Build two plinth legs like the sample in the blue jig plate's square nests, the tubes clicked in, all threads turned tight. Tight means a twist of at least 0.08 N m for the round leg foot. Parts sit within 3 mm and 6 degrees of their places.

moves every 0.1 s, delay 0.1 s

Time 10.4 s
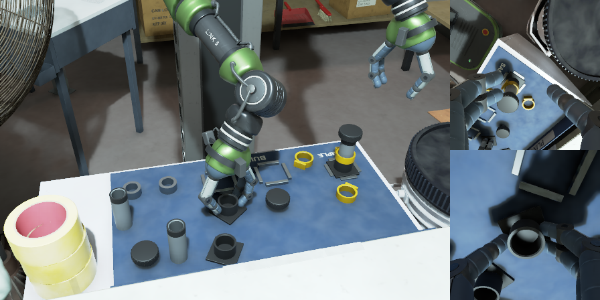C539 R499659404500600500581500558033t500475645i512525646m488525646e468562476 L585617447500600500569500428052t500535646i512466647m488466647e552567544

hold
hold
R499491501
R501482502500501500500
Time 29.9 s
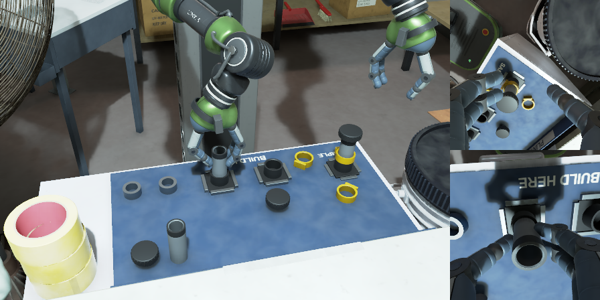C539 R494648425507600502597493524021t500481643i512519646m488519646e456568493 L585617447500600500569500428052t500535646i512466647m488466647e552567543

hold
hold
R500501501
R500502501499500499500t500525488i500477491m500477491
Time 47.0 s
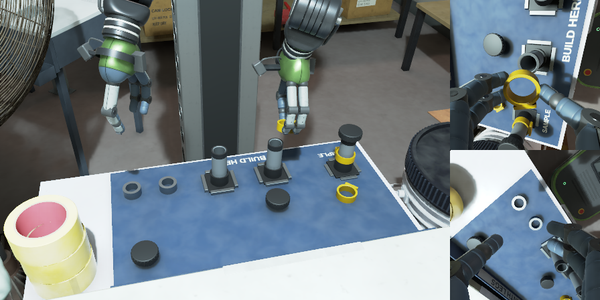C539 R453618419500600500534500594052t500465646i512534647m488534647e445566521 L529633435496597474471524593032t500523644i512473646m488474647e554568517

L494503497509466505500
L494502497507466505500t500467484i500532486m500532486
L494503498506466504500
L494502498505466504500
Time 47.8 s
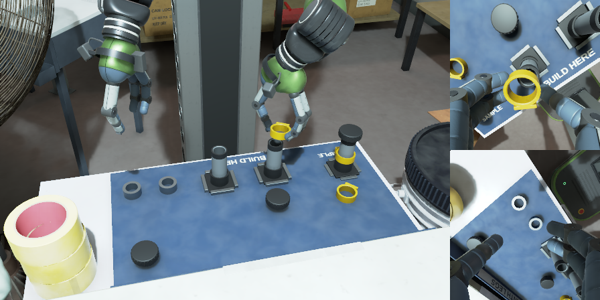C539 R453618419500600500534500594052t500465646i512534647m488534647e445566521 L525635433501599490410506544032t500523644i512474646m488474646e554567515

L495502497504468501500
L496501498504474500500
L497501499504481499500
L498500500503489499500
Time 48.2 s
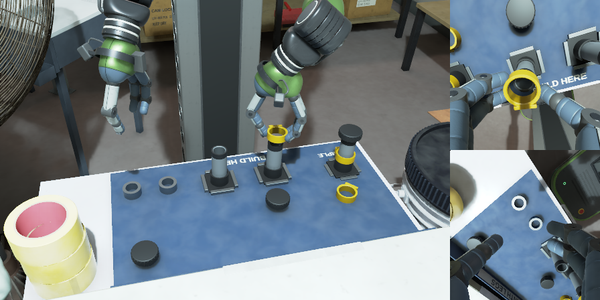C539 R453618419500600500534500594052t500465646i512534647m488534647e445566521 L524636432503600497401503510032t500523644i512474646m488474646e554568516

hold
hold
hold
L501505501500499501500
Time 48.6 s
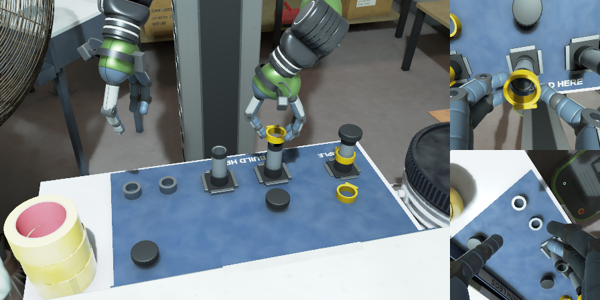C539 R453618419500600500534500594052t500465646i512534647m488534647e445566521 L523636432504600499400504504032t500523644i512474646m488474646e554567516

L501510502
L501514502
L500514501
L500516501
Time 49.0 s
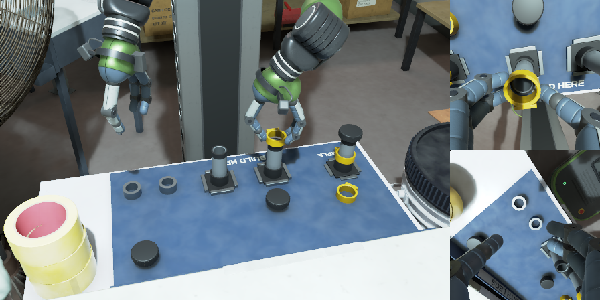C539 R453618419500600500534500594052t500465646i512534647m488534647e445566521 L523639432503600499400503503032t500523644i512474646m488474646e554567515

L500519501
L500523501
L500526501
L501527501
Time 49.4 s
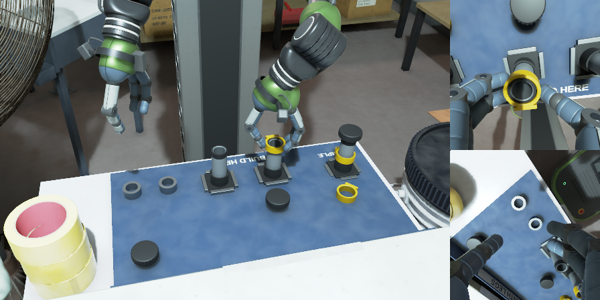C539 R453618419500600500534500594052t500465646i512534647m488534647e446566521 L523644432503600499400503503032t500523644i512474646m488475646e554567514

L501527501
L501527501500500500500
L500526501
L500523501
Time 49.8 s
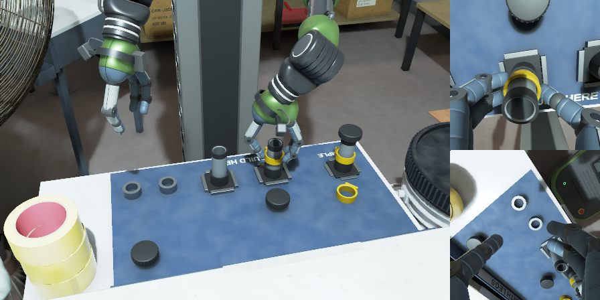C539 R453618419500600500534500594052t500465646i512534647m488534647e446566521 L523652432503600499400503503032t500523644i512474646m488475646e553567511

L500519501
Lt500465481i500530489m500530489
hold
L501510501
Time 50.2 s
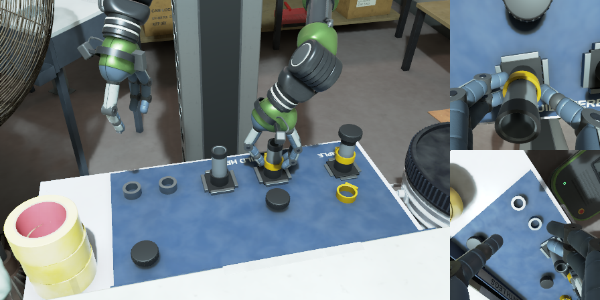C539 R453617420500600500534500594052t500465646i512534647m488534647e446566521 L523655432503600499400503502031t500522644i512474645m488474645e553566510

L501506501
L501503501
L501500501
hold
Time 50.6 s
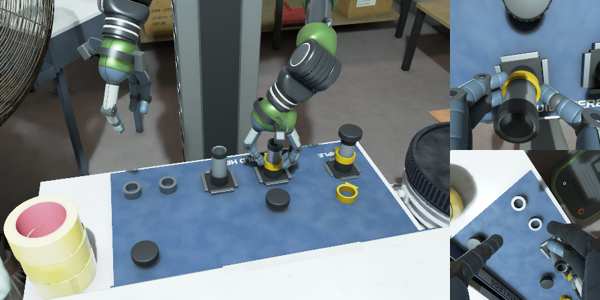C539 R453618419500600500534500594052t500465646i512534647m488534647e446566521 L523655432504600499400504502032t500522643i512473646m488474646e553567511

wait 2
L501501501t500473488i500524492m500524492
L501500501t500491497i500508498m500508498
Lt500501500i500499500m500499500
Lt500502500i500498500m500498500
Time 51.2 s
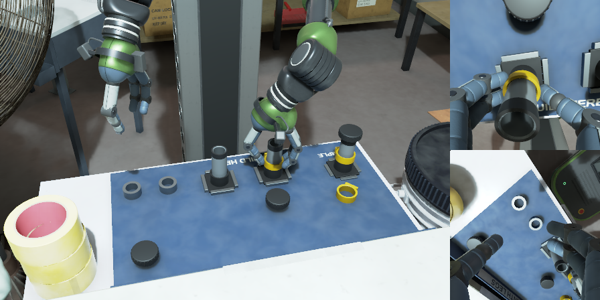C539 R453618419500600500534500594052t500465646i512534647m488534647e445566521 L523654432504600499400504502035t500525644i512472646m488472646e553567511

Lt500502500i500497500m500497500
Lt500503500i500496500m500496500
Lt500509501i500494500m500494500
Lt500509501i500496500m500496500
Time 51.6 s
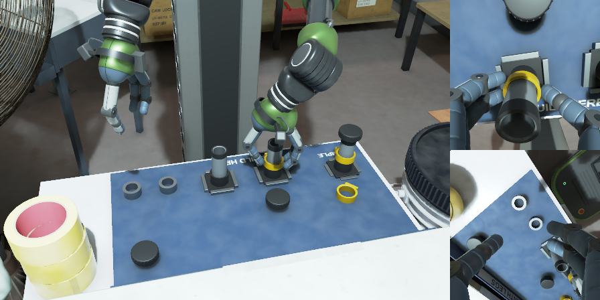C539 R453618419500600500534500594052t500465646i512534647m488534647e446566521 L523655432503600499400503503043t500529644i512468646m488468646e553567511

hold
Lt500503501i500499501
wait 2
L500498501
L500489501
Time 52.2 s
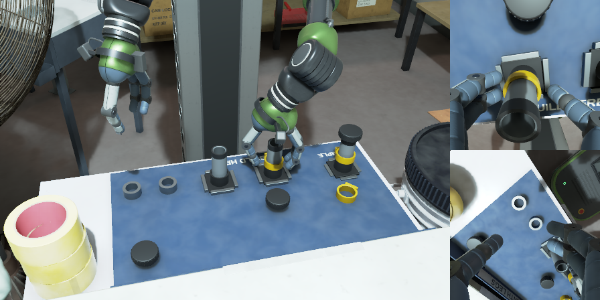C539 R453618419500600500534500594052t500465646i512534647m488534647e446566521 L523655432503600499400503503053t500536645i512465647m488466646e553567511

L500477501
L500460501
L502449500500501500500
L515449494500505500500
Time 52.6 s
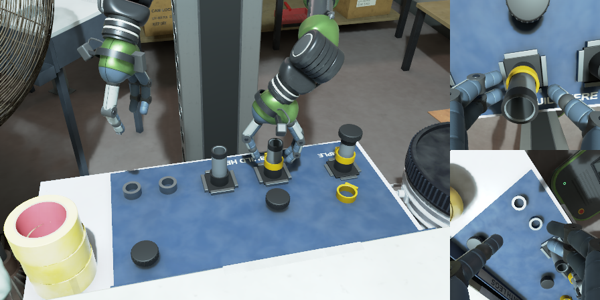C539 R453618419500600500534500594052t500465646i512534647m488534647e446566521 L523646432503600499400503503053t500536645i512465647m488466646e554567515

L530461488501510501500
L546483481501516501500
L555502476501519501500
L561514474501521501500
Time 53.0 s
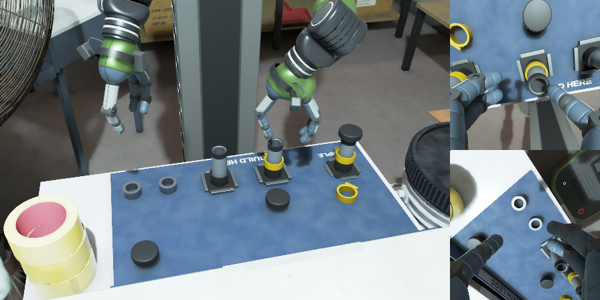C539 R453618419500600500534500594052t500465646i512534647m488534647e446566521 L534635427502600499401502515053t500536645i512465647m488466646e556566509

L561519473501522501500
L558523476501521501500
L551527479501518500500
L535528487500512500500
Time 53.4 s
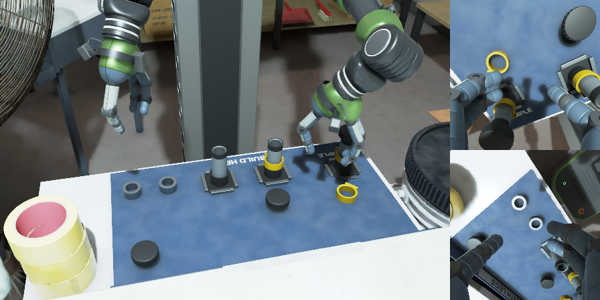C539 R453618419500600500534500594052t500465646i512534647m488534647e445566521 L554642418500600500408500539053t500536645i512465647m488466646e561561492

L519526493500507500500
L507518499
hold
hold
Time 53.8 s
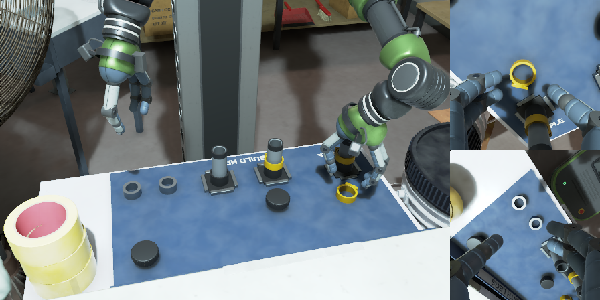C539 R453618419500600500534500594052t500465646i512534647m488534647e445566521 L561650415500600501412499547053t500535645i512465647m488466646e564558484

L499500501
hold
hold
L500506500
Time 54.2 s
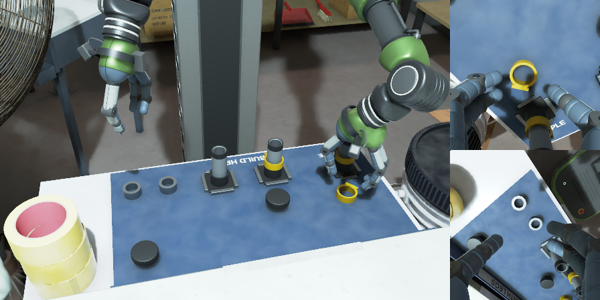C539 R453618419500600500534500594052t500465646i512534647m488534647e445566521 L561650415500600500412500547053t500535645i512465647m488466646e563557484

L501512500
L501521501
L501525501t500496500i500505500m500504501
L500524501t500495500
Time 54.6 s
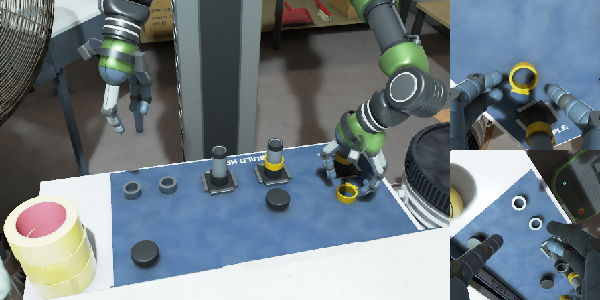C539 R453618419500600500534500594052t500465646i512534647m488534647e445566521 L561655415500600500412500547052t500535645i512465647m488466646e564555479

L500519500t500495500i500505500m500505500
L500511501t500495500i500506500m500505500
Lt500495500i500506500m500506500
Lt500495500i500506500m500505500
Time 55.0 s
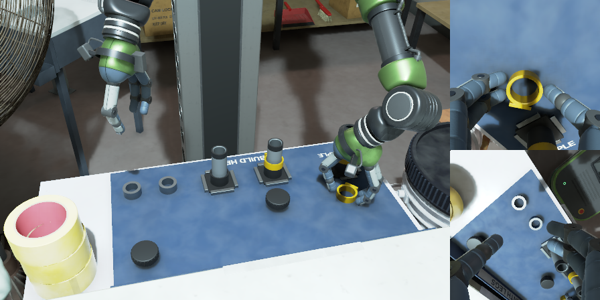C539 R453618419500600500534500594052t500465646i512534647m488534647e445566521 L561661414500600500412500547039t500528646i512472647m488473647e566549471

Lt500495500i500505500m500505500
Lt500501500i500506500m500501500
Lt500493498i500506498m500506498
Lt500478491i500517494m500518494
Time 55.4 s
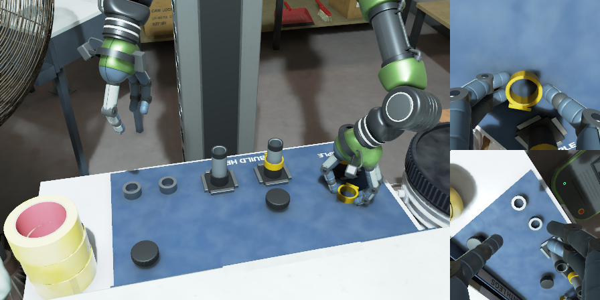C539 R453618419500600500534500594052t500465646i512534647m488534647e445566521 L561661414500600500412500547036t500527646i512475647m488474647e566549471

Lt500465483i500527489m500527489
L499495503t500463481i500529488m500530488
L499486503t500465482
L497472502500499500500
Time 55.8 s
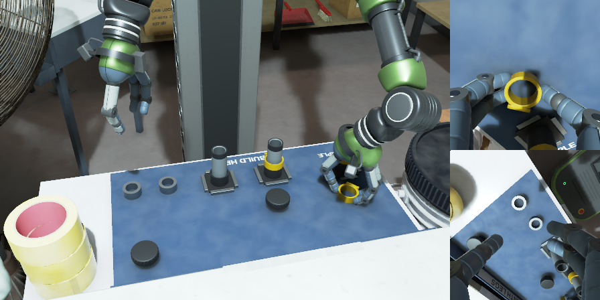C539 R453618419500600500534500594052t500465646i512534647m488534647e445566521 L561660415500600500412500547032t500524644i512476646m488475646e565552474

L493457502500498500500t500466483
L482449505500494500500m500531488
L469449506500489499500
L456458508500484499500
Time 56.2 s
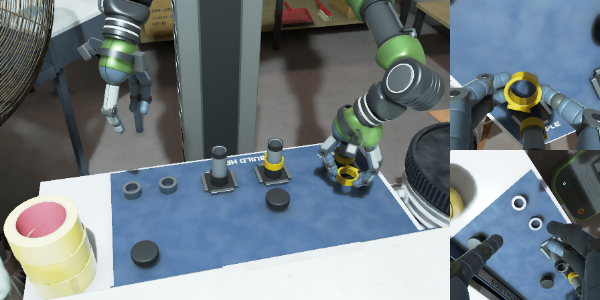C539 R453618419500600500534500594052t500465646i512534647m488534647e445566521 L556645416500600500409500542032t500524644i512476646m488474646e561560489

R500500501 L445470509500480499500
L439480510500477500500
L435487511500476500500
L435490511500475500500
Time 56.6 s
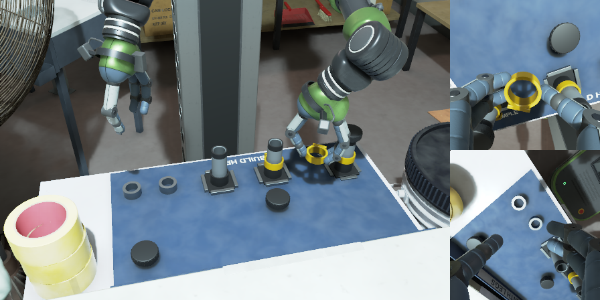C539 R453618419500600500534500594052t500465646i512534647m488534647e445566521 L537637418502600501402502518032t500524644i512476646m488474646e556564500

L435492511500475500500
L435492510499475499500
L435492510499475499500
L436492510499476500500
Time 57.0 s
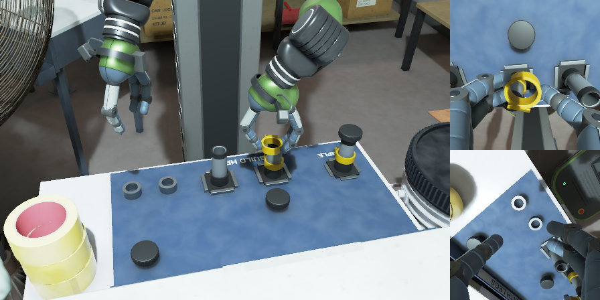C539 R453618419500600500534500594052t500465646i512534647m488534647e445566521 L515634422504600501401504488032t500524644i512476646m488474646e551566506

L439493510499477500500
L449498509499481500500
L465506506499487500500
L481510504500493501500
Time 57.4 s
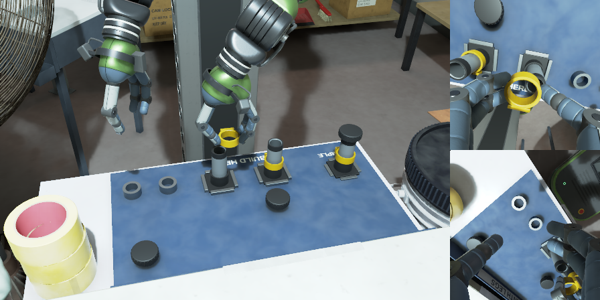C539 R453618419500600500534500594052t500465646i512534647m488534647e445566521 L497634424504600501406504466032t500524644i512476646m488474646e547566507

L493508503500497501500
hold
hold
hold
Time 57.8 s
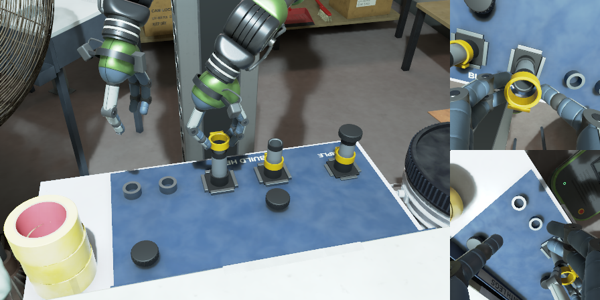C539 R453618419500600500534500594052t500465646i512534647m488534647e445566521 L495636425503600501407504463032t500524644i512476646m488474646e547566507

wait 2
L500505501
L500511501
L500514501
L500514501
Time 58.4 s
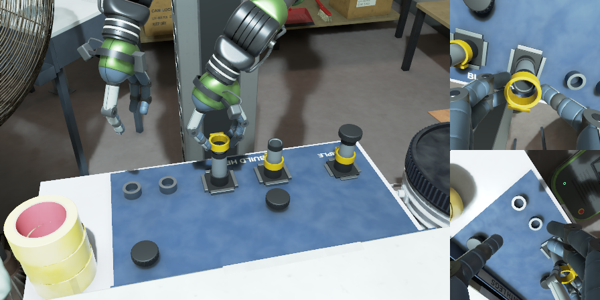C539 R453618419500600500534500594052t500465646i512534647m488534647e445566521 L495638425504600501407504463032t500524644i512476646m488474646e546565507

L500515500
L500518501
L501523501
L501527502t500467484i500530487m500532487
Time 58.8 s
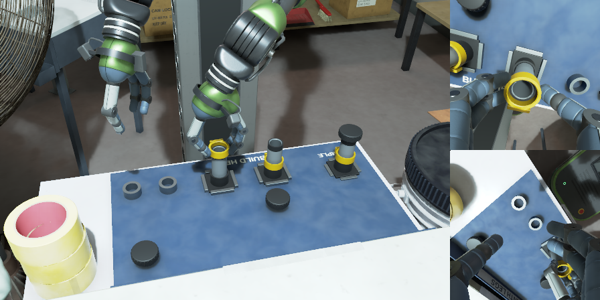C539 R453618420500600500534500594052t500465646i512534647m488534647e445566521 L494643425503600501407504463032t500523643i512476646m488474646e546565505

L501529501
L501530502
L501530502
L501529502
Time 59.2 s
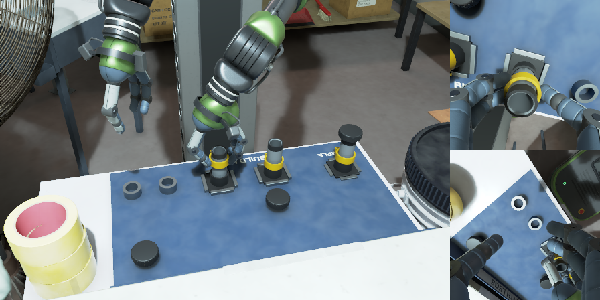C539 R453618419500600500534500594052t500465646i512534647m488534647e445566521 L494650424503600501407504463031t500523643i512476646m488474646e544564503

L501526502
L501522502
L501516502
L502513502t500467484i500529489m500531489
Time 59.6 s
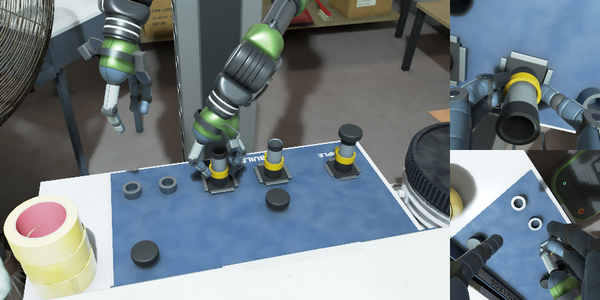C539 R453617420500600500534500594052t500465646i512534647m488534647e445566521 L494655424503600501407504463031t500523643i512475645m488473646e543563501

L502510502
L502506502
L502503502
L502501502
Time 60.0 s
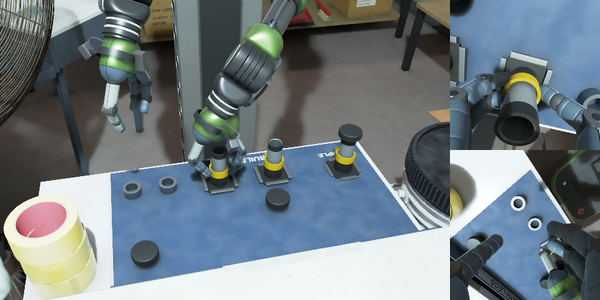C539 R453618420500600500534500594052t500465646i512534647m488534647e445566521 L494655424504600501407504463031t500523643i512475645m488473646e544564501

L502501502
hold
hold
hold
Lt500482494i500516496m500516496
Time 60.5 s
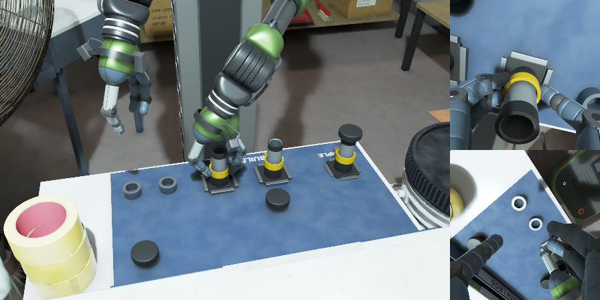C539 R453618419500600500534500594052t500465646i512534647m488534647e445566521 L494654424503600501407504463033t500524644i512474646m488473647e544564501

L501501502t500499500i500501500m500500501
Lt500501500i500499500m500499500
Lt500502500i500498500m500497500
Lt500503500i500497500m500497500
Lt500507500i500493500m500494500
Lt500509501
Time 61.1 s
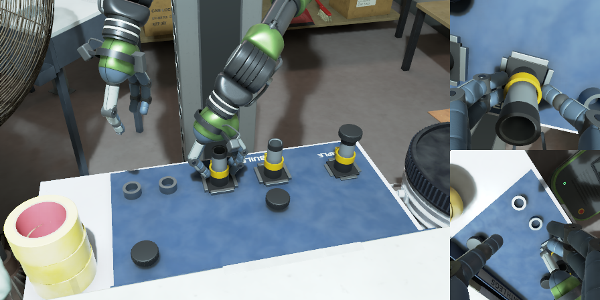C539 R453618419500600500534500594052t500465646i512534647m488534647e445566521 L495655425503600501407504463042t500529644i512470646m488469647e544564502

hold
hold
Lt500501501
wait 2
L501495501i500499501
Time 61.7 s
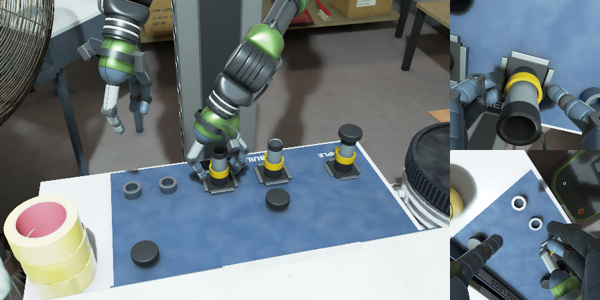C539 R453618419500600500534500594052t500465646i512534647m488534647e445566521 L495655425503600501407504463052t500535645i512466646m488466647e544564502

L501487501
L501474501
L500461501
L503452499t500503500i500497500m500497500
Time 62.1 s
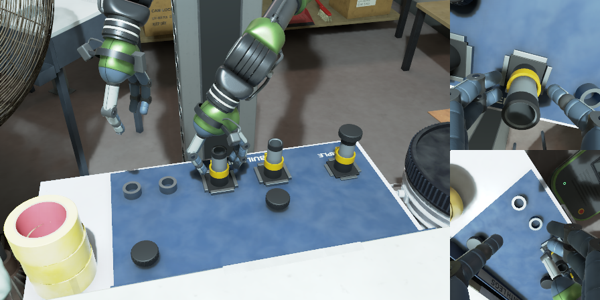C539 R453618419500600500534500594052t500465646i512534647m488534647e445566521 L495648425503600501407504463053t500535645i512465647m488466647e545565505

L510450495500502500500
L521464489500505501500t500503500
L534487482500508501500
L543510477500510501500
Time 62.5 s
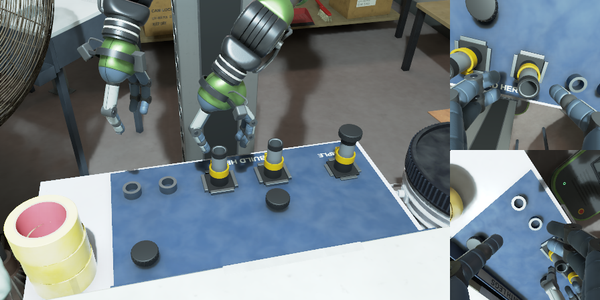C539 R453618419500600500534500594052t500465646i512534647m488534647e445566521 L500635421503600501405503468058t500538645i512463647m488463647e548565506

L548522474500511501500
L547525474500510502500
L545525475500510502500
L539521479499509501500
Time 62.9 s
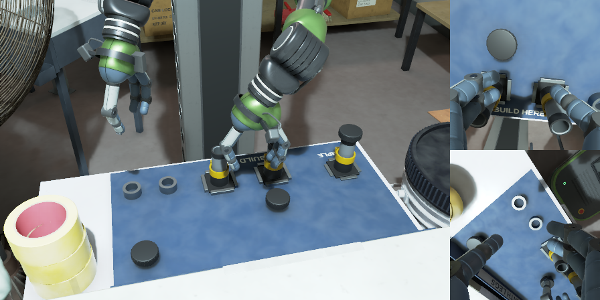C539 R453618419500600500534500594052t500465646i512534647m488534647e445566521 L516643412500600501402501479059t500538645i512462647m488463647e550563497

L530516484499507500500
L519510491499504500500
L510505496
L504501500500501500500
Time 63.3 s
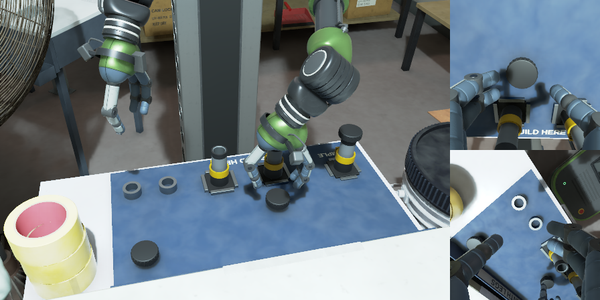C539 R453618419500600500534500594052t500465646i512534647m488534647e445566521 L524648408500600500401500486059t500538645i512462647m488463647e552561490

L501499500
hold
hold
L500505501
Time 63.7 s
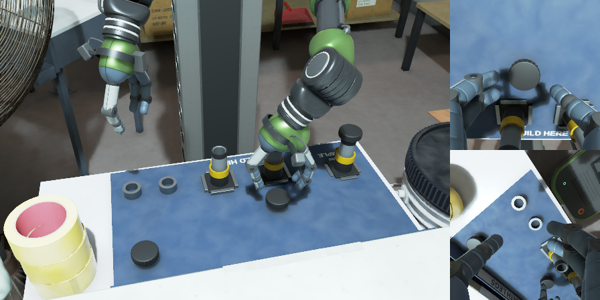C539 R453618419500600500534500594052t500465646i512534647m488534647e445566521 L524648407500600500401500486059t500538645i512462647m488463647e552561490

L501512501
L501519501
L501523501t500496500i500504500m500504500
L500522501t500495500i500505500m500505500
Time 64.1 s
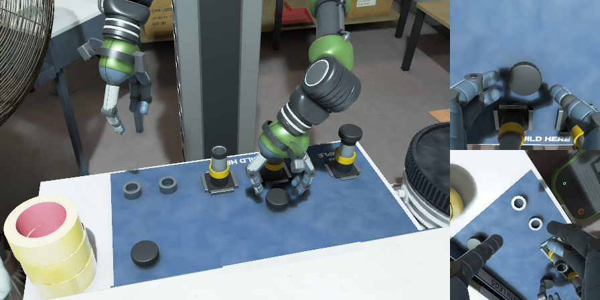C539 R453618419500600500534500594052t500465646i512534647m488534647e445566521 L524654407500600500401500486055t500537645i512464647m488465647e551559487

L500518501t500495500i500505500m500505500
L500511501t500495500i500505500m500505500
Lt500495500i500505500m500505500
Lt500495500i500506500m500505500
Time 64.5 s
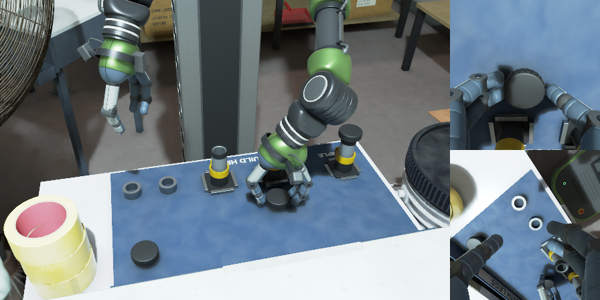C539 R453618419500600500534500594052t500465646i512534647m488534647e445566521 L524658407500600500401500486045t500531646i512469647m488470647e551557483

Lt500495500i500506500m500505500
Lt500501500i500506500m500501500
Lt500496499i500503499m500503499
Lt500491497i500505498m500506498
Lt500488497i500506498m500507498
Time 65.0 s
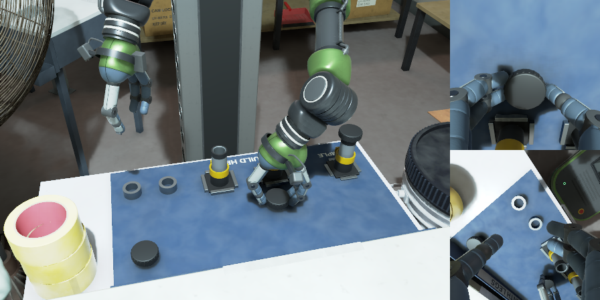C539 R453618419500600500534500594052t500465646i512534647m488534647e445566521 L524658407500600500401500486041t500530645i512472647m488472647e551557483

R501502497500501500500t500496500i500504500m500504500 L500494501t500488497i500508498m500508498
R503507489500503500500 L500484501m500509498
R506515476500506500500t500497500m500503500 L504470504500497500500
R509524463500508500500 L511456508500493500500
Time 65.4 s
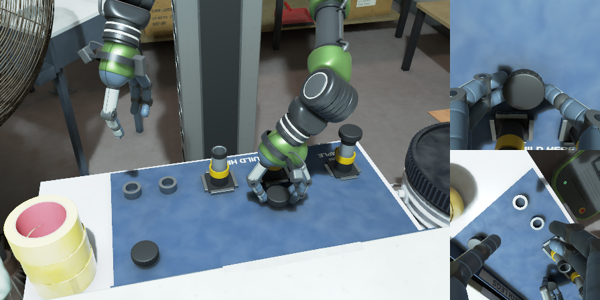C539 R454620416500600500537500593058t500462646i512537647m488537647e446567517 L524654408500600500401500486040t500529645i512472647m488472646e551559487

R511531452500510500500 L523450516500486500500
R512534446499512500500 L536453524500478500500
R512535444499513500500 L546461532500472500500
R512536444499513500500 L552467536500467500500
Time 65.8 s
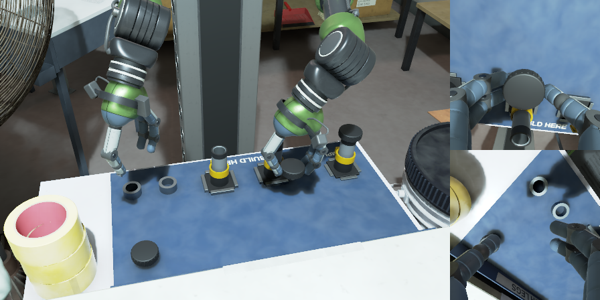C539 R458631398500600500549500587059t500462646i512537647m488537647e449568498 L535638414500600500406500465040t500529645i512472647m488472646e555566505

R512535445499512500500 L554471538500466500500
R511534446499512500500 L555473538500465500500
R510530453499510500500 L555474538500465500500
R507524464500508500500 L556474537500465499500
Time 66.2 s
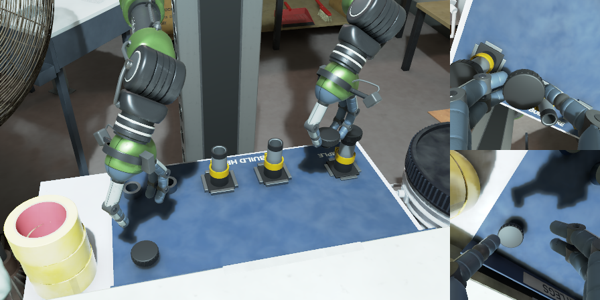C539 R462643379500600500561500579059t500462646i512537647m488537647e455564475 L553629426499600500428499431040t500529645i512472647m488472646e557568524

R505515477500505500500 L555473537501465499500
L555473538501465499500
R501502497 L554474537500465499500
L553475537500466499500
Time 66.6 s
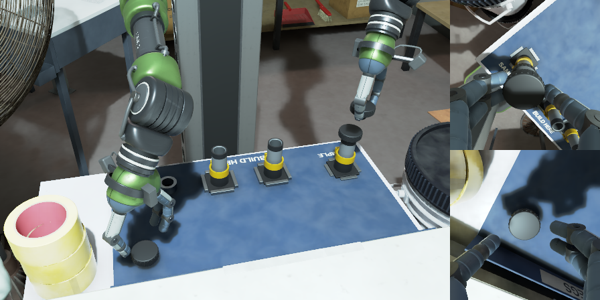C539 R463648373500600500564500577059t500462646i512537647m488537647e457560466 L572620438499600500461500408040t500529645i512472647m488472646e553567537

L545482531500471499500
L533495522501479499500
L520505513501488499500
L509507506501494500500
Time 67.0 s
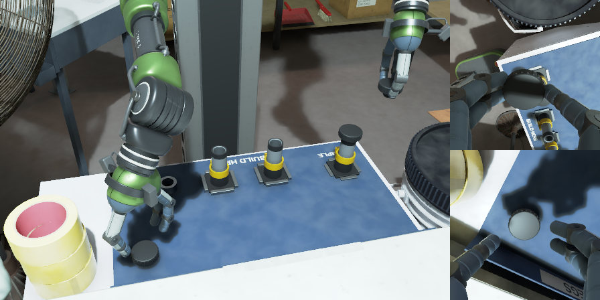C539 R463648373500600500564500577059t500462646i512537647m488537647e457560465 L584617447500600500488500401040t500529645i512472647m488472646e549567542

hold
hold
L500499502500500499500
hold
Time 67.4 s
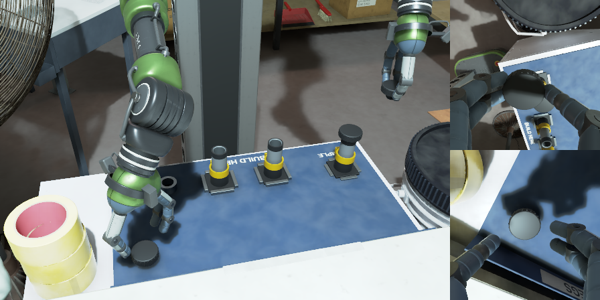C539 R463648373500600500564500577059t500462646i512537647m488537647e457560466 L585618447500600500490500401040t500529645i512472647m488472646e549567542

hold
R499505501
R499511501
R499519501
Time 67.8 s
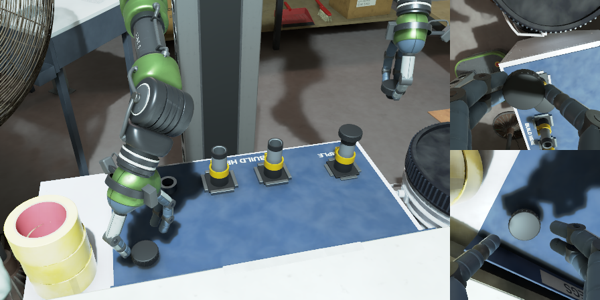C539 R463649373500600500564500577059t500462646i512537647m488537647e457560465 L585618447500600500490501401040t500529645i512472647m488472646e549567542

R499522501t500504500i500496500m500496500
R499522500t500505500i500495500m500495500
R499517500t500505500i500495500m500495500
R499510501t500505500i500495500m500495500
